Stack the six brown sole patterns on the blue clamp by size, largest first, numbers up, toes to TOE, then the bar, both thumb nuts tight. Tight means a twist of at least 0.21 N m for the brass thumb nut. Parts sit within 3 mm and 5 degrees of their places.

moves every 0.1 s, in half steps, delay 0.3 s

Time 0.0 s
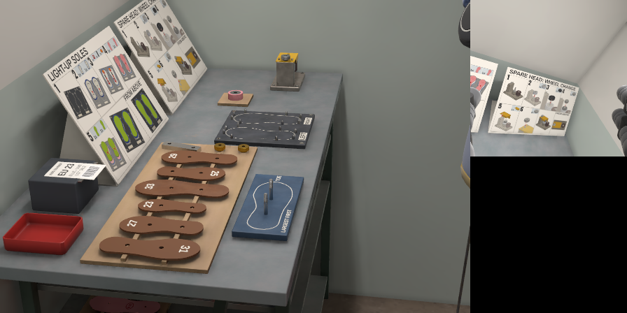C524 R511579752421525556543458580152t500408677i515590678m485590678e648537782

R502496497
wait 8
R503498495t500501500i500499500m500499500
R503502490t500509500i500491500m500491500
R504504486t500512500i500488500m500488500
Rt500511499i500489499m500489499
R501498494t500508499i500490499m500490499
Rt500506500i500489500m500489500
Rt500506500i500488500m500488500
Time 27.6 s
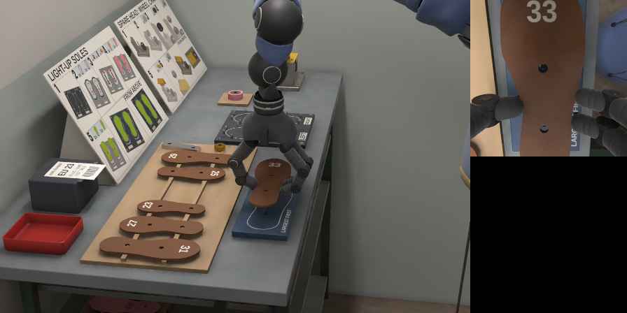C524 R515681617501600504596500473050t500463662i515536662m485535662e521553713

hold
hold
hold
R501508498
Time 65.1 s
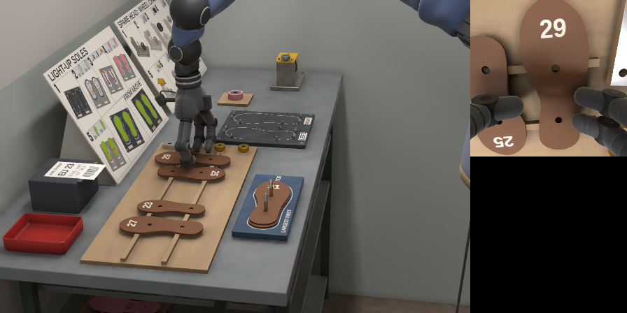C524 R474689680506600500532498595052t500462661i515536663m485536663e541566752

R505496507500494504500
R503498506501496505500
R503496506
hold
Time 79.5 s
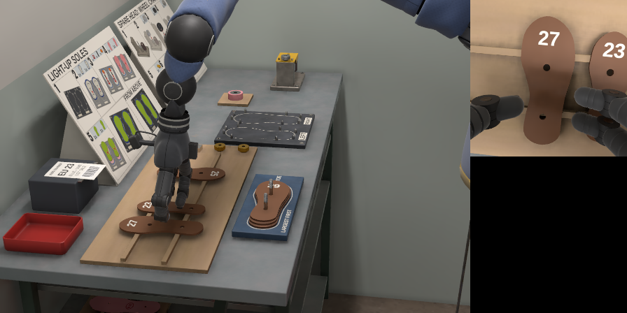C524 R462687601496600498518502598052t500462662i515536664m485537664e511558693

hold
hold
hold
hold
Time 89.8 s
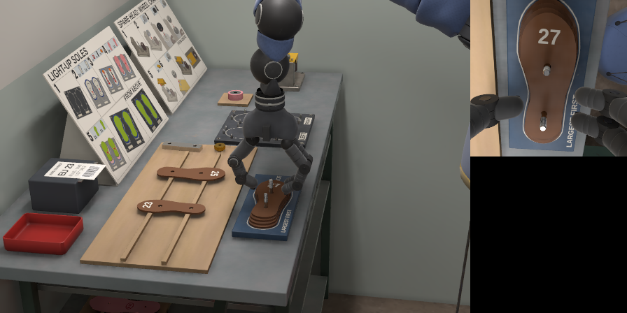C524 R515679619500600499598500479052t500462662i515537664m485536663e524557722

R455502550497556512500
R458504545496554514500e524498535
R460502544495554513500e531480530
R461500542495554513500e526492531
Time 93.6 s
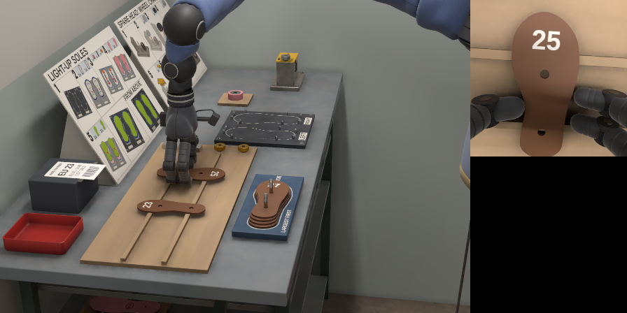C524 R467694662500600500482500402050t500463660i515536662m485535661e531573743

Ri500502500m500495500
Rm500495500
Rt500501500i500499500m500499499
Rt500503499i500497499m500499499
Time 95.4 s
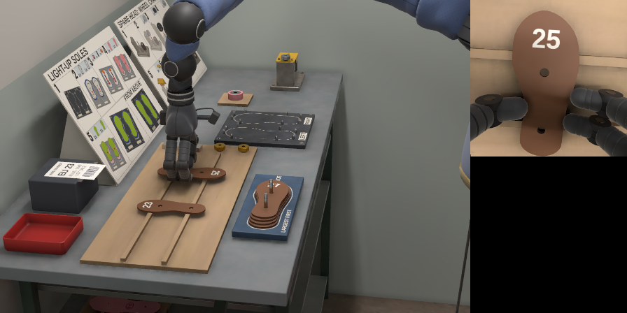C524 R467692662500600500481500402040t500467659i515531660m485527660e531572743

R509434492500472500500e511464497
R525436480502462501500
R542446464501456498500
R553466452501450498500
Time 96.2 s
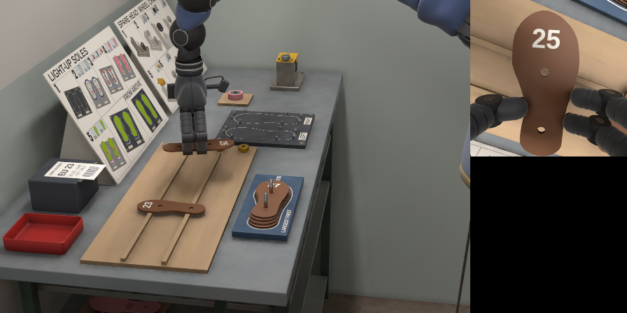C524 R474674655500600500517500401040t500467659i515531660m485527660e534561742

R560498449499444497500
R559498446499446497500e490488478
R561498447498446499500e490486473
R563498444500444500500
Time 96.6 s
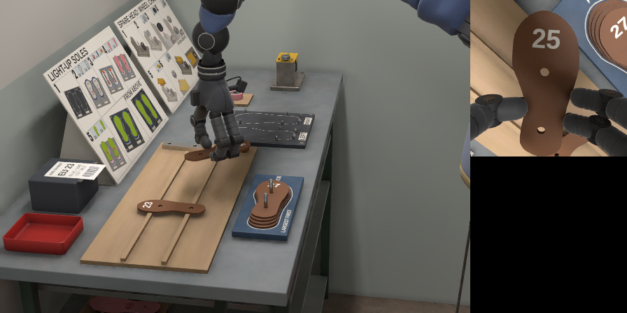C524 R488673643500600501559500419040t500467659i515531660m485527660e532557736

R565498443500444500500
R567500440501448498500
R566502441499454497500e483490462
R558512448498464499500e483496462
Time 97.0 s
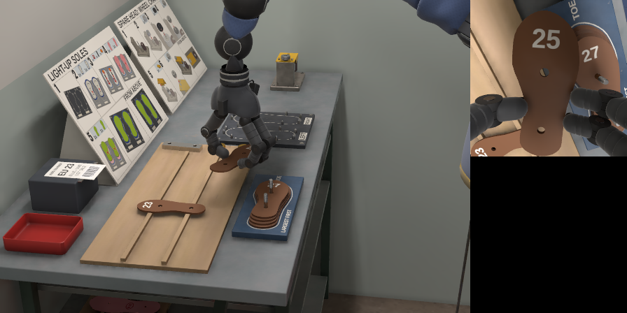C524 R501673632500600500586500449040t500467659i515531660m485527660e529553729

R546520460498478499500
R527524477498490499500
R511522493
hold
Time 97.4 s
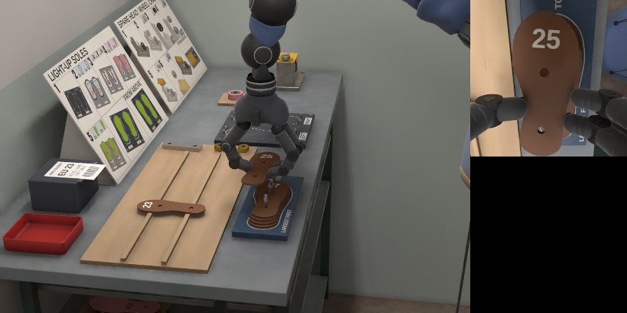C524 R513675621500600500597500477040t500467659i515531660m485527660e525551720

R503502499500500500500
hold
hold
R502500497501500505500
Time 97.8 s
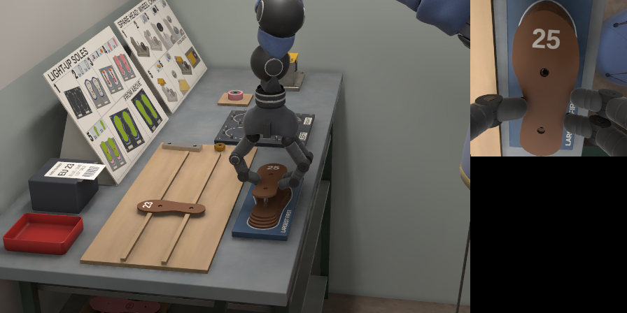C524 R515679619501600500598499480040t500467659i515531660m485527660e524553720

R501502494501500510500
R503500495502498508500
hold
R503500499
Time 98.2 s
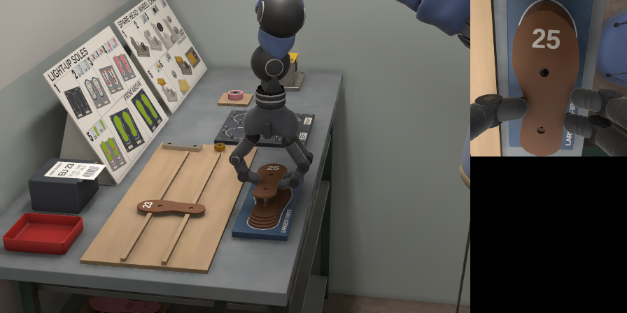C524 R515680619499600500598501480040t500467659i515531660m485527660e523553719

R503504499
R501508498
R501506498
hold
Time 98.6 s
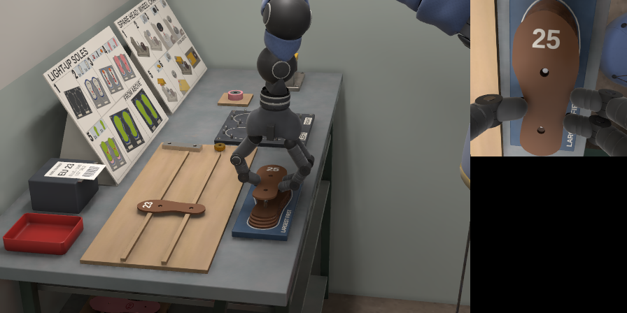C524 R515680619496600501598504481040t500467659i515531660m485527660e523553717

hold
hold
R503506499
R503514499
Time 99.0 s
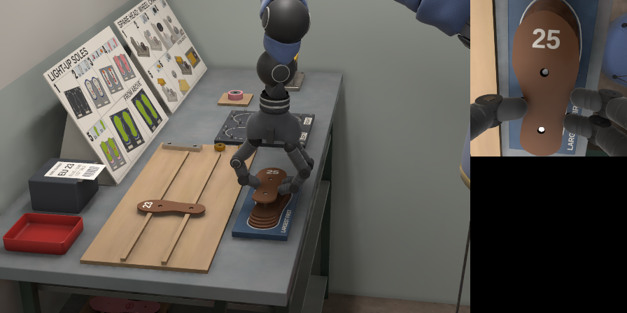C524 R515682619496600501598504481040t500467659i515531660m485527660e522554717

R501518498
R502518497
R502518497e494512499
R503514499e496510500
R503508499e498508503
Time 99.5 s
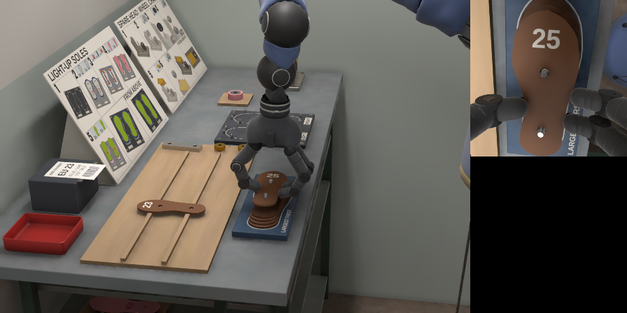C524 R515685619496600501598504481040t500467659i515531660m485527660e521556716

hold
hold
hold
Rt500502499i500498499
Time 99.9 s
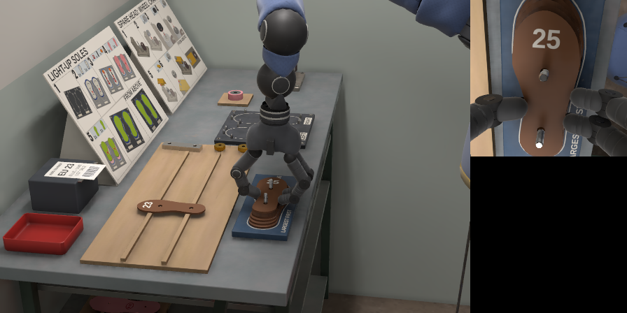C524 R515688619496600501598504481040t500467659i515531660m485527660e520557716

Rt500501500i500499500m500499500
Rt500499500i500501500m500501500
Rt500498500i500503500m500502500
Rt500496500i500504502m500504500
Rt500495502i500505504m500505500
Rt500497502i500502502m500508502
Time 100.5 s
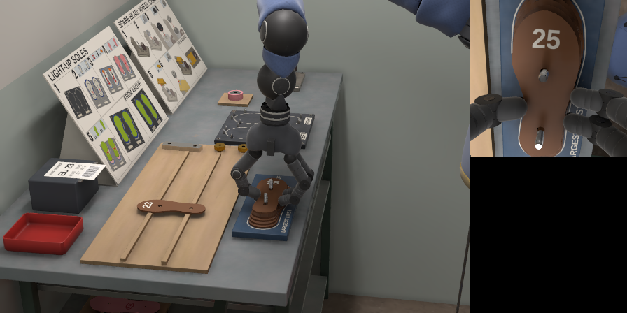C524 R515688619496600501598504481042t500465659i515532660m485528661e520557716

Rt500499501m500506502
hold
R502494497t500501500
R502490497
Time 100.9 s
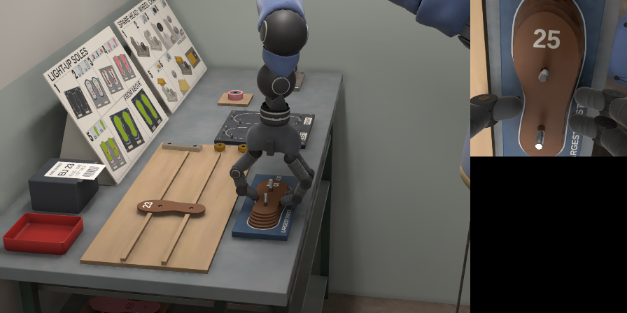C524 R515688619496600501598504481051t500461661i515536663m485534662e520557716

R503482499
R503470499
R498450499
R492434498499496502500
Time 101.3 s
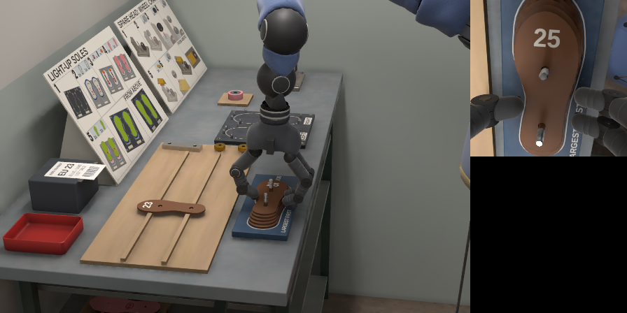C524 R515687619496600501598504481051t500462661i515536663m485536662e520557716

R476444502500478504500e524470514
R456464504502458508500
R447484504504446509500
R450494503504444509500
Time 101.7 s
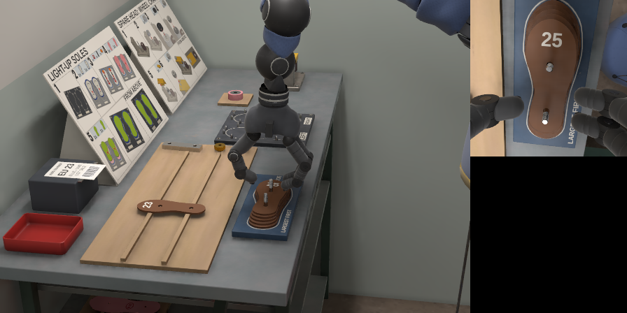C524 R514677619495600500598505483051t500462661i515536663m485536663e524552718

R452500502505446512500e505502512
R457502503504446514500e506502510
R458500501506444513500e503504511
R459502504506444513500e502508513
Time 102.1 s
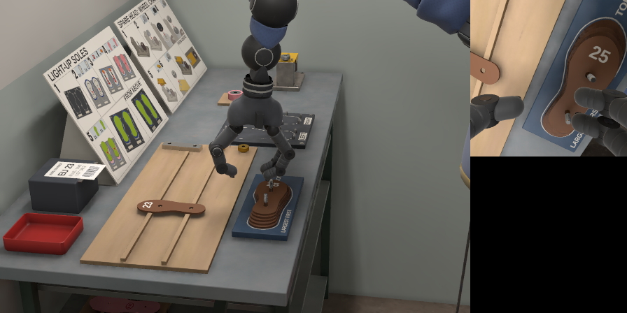C524 R501674620488599499596512526051t500462661i515536663m485536663e526549720

R459504504506446513500e502508513
R459502504508446514500
R457502503510446515500
R457504503511446513500
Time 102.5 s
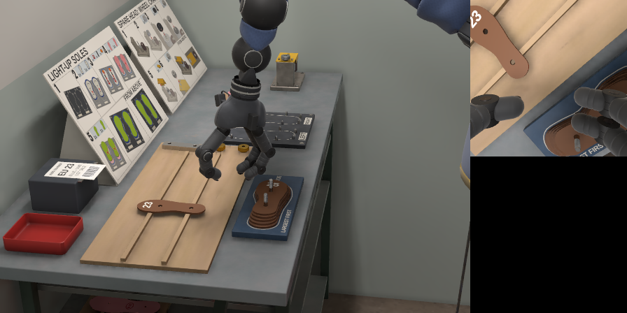C524 R492675621480598497577518562051t500462661i515536663m485536663e527549722

R454504503511448513500e502508508
R452502502511450513500
R457500503511454513500
R461502503509462512500
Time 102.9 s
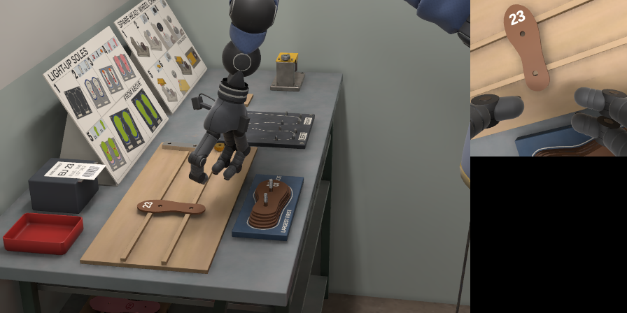C524 R483676622474596495550518585051t500462661i515536663m485536663e527550723

R468502502507474508500
R479500500503484506500
R492498498502492504500
hold
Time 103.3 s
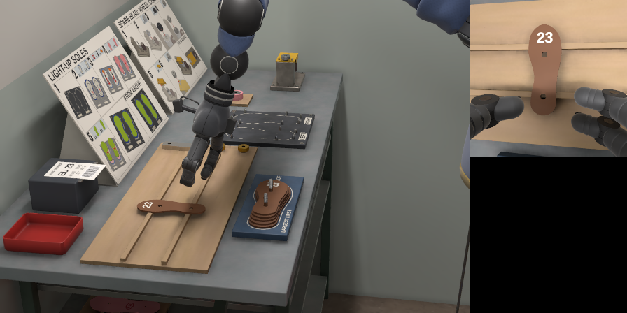C524 R473678623468595493518514597051t500462661i515536663m485536663e527552724

hold
R495504497500502496500t500505498i500496498m500496498
R489512496503504488500t500502499i500499500m500499500
R480524491504508477500t500503499i500498500m500497500e474512464
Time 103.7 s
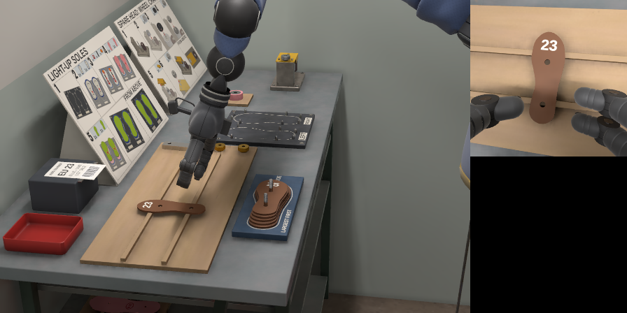C524 R472678623467594493514513598051t500462661i515536663m485536663e527552724

R474532489505510468500t500498501i500501500m500501500e466518448
R476544490507512460500t500501500i500499499m500499499
R481548493509510461500t500502500i500498499m500498499
R491538495505506475500t500504498i500497498m500497498
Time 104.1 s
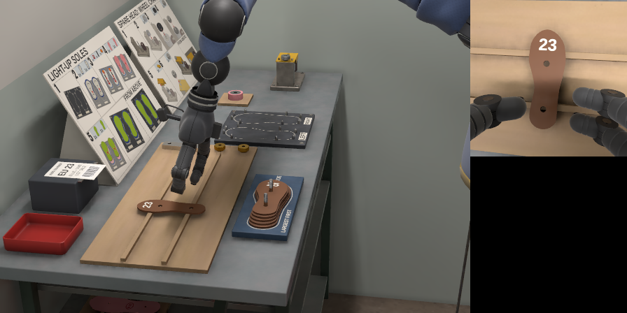C524 R468683622481598496521508597046t500465660i515534662m485534662e522554716

R499524497
R504512500t500500499i500499499m500499499
R504508498
R502506497
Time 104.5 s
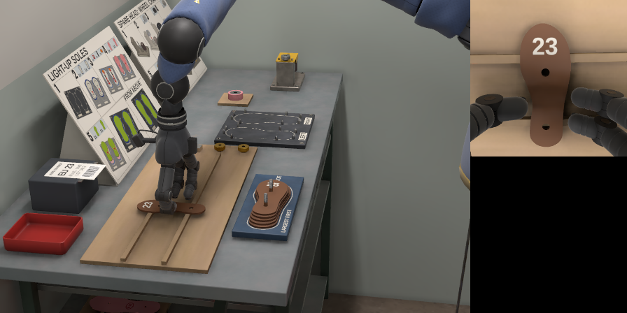C524 R465691621500600500526500596042t500467659i515532660m485532660e516559708

R501506498
hold
hold
hold
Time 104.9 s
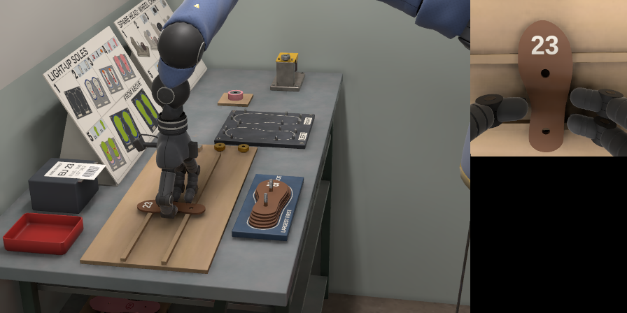C524 R465693621500600500526500597042t500467658i515531660m485531660e515561707

Rt500505500i500495500m500496501
hold
Rt500505500i500495500m500496500
R502498497500502500500t500498500i500501500m500495500
Ri500501500m500495500
Rt500500499i500498500m500500499
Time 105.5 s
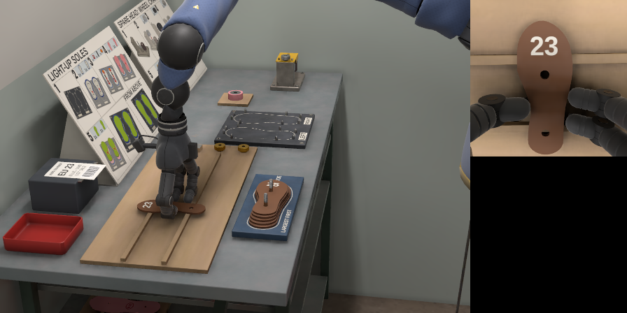C524 R465693621500600500526500597036t500470658i515528660m485529660e515561707

Rt500504499i500496499m500500499
Rt500505499i500496499
Rt500502499i500498499m500501500
R503496499t500502499m500500501
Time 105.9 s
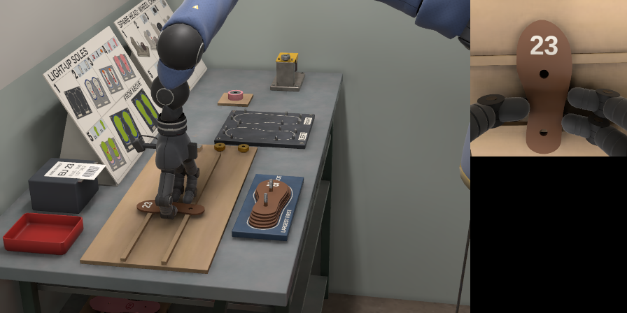C524 R465694621500600500527500596035t500469658i515528660m485526659e515561707

R503494499m500499500
Rt500502500i500497499
R503494499t500502500m500498500
R503494499
R502490497t500503500
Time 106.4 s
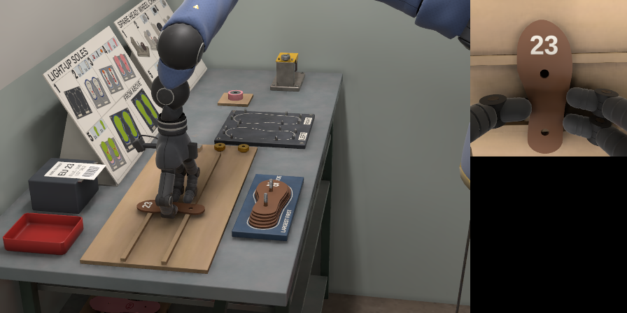C524 R465693621500600500527500596033t500471658i515527660m485527660e515561707

R502486497i500497500
R501476498t500503499m500498499
R503462499i500496499
R504450498500508500500m500497499e511476502
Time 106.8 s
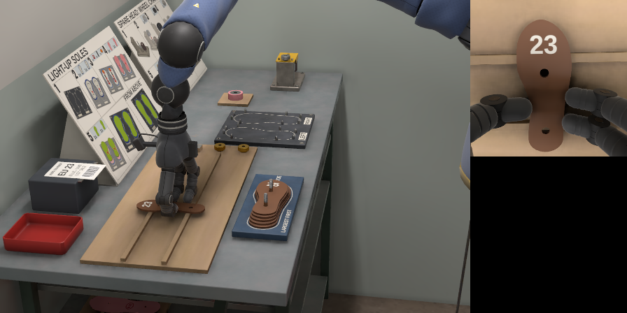C524 R465692621500600500527500596032t500472658i515526660m485525660e515560707

R505444499500522500500t500503499
R514444499500534500500
R526446499501542498500
R539454497501548498500t500504498i500496498
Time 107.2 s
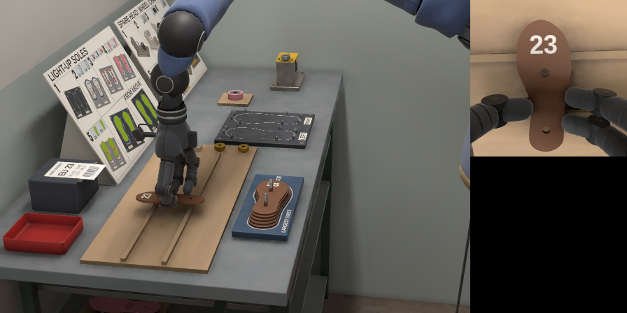C524 R465684621500600500531500595031t500472658i515526660m485525660e518555708

R552466498501554498500t500505498i500495498m500497499
R560480496500556500500m500496499e510500522
R562490497500556500500
R562496497501556498500
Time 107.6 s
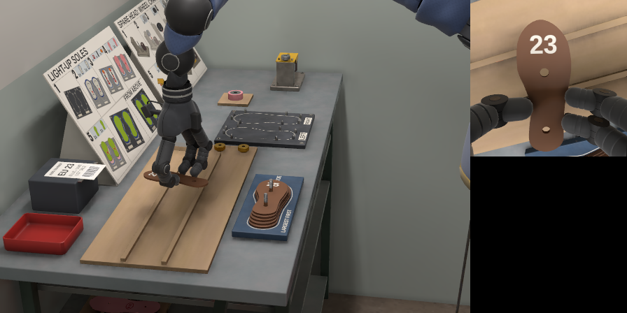C524 R470675621500600500555500584031t500472659i515526660m485525660e520553711

R562498497501556498500
R562498497501556498500
R562498497501556498500e503508518
R565498496500556500500e504504516
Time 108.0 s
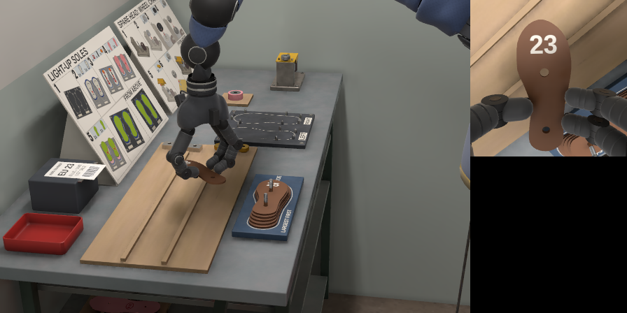C524 R482673620500600500584500555031t500472659i515526660m485525660e522553716

R568498495500554500500e511484509
R571500497499554497500e514476504
R572502496499552497500e510486506
R568508495499544497500e502504508
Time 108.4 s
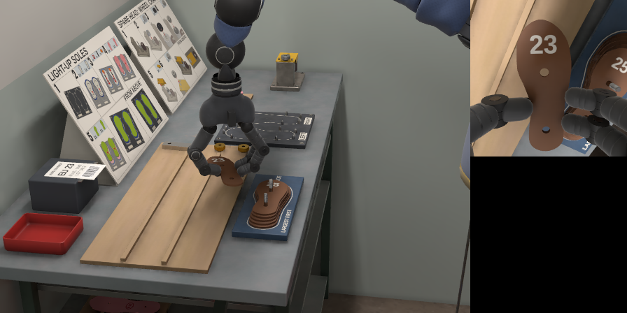C524 R495673620500600500599500517031t500472659i515526660m485525660e523554719

R558518496501530498500
R540522498501516498500
R522524499
R507516500t500504499m500497499
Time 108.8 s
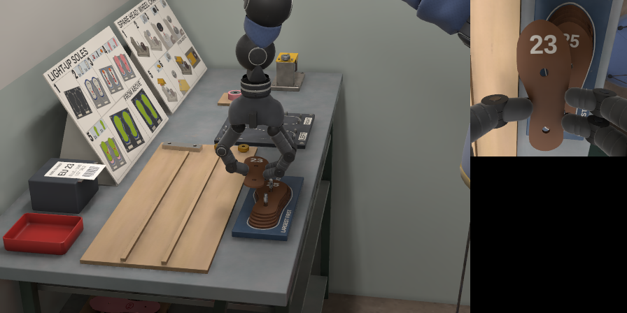C524 R511675619500600500597500478031t500472659i515526660m485525660e525551720

R501506498t500503499i500496499m500498499
hold
hold
hold
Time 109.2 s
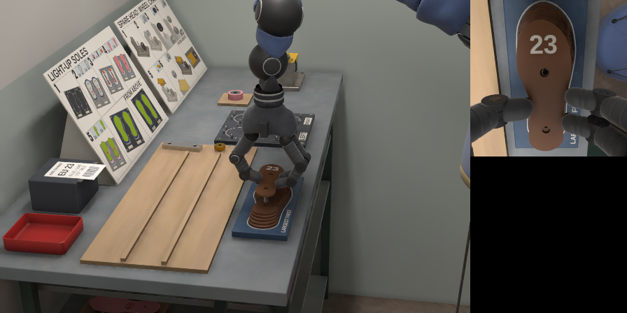C524 R515679619501600500596499473031t500472659i515526660m485525660e524554719

R504498498500502500500
R503500495500504500500
R503502495
R502504497
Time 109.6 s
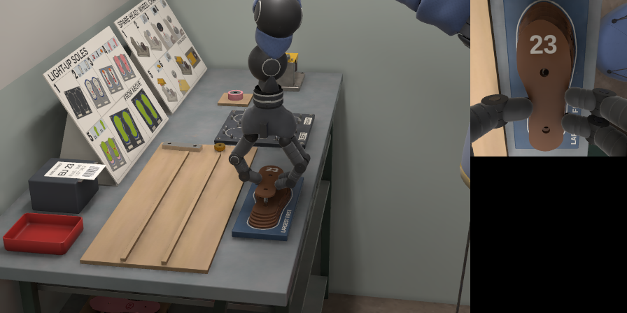C524 R514679619501600500596499473031t500472659i515526661m485525660e523554719

R503506499
R503506499
hold
hold
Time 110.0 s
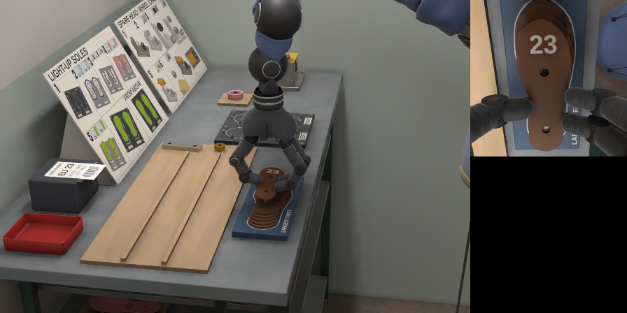C524 R515680619501600500596499472031t500472659i515526661m485525660e523554719

hold
R503506499
R503512499
R501518498
R502518497
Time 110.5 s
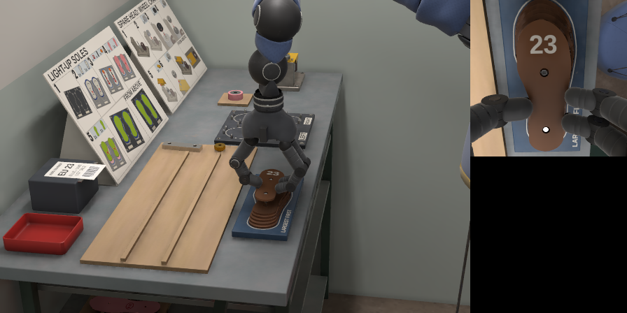C524 R515681619501600500596499472031t500472659i515526661m485525660e522555719

R502518497
R503516499
R503508499499500502500e501506503
hold
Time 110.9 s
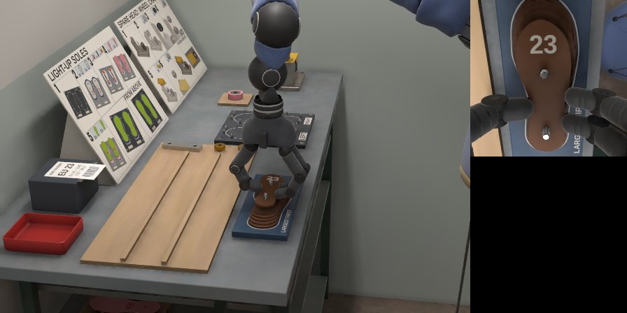C524 R514685619501600500596499472031t500472659i515526661m485525660e521558718

hold
hold
hold
hold
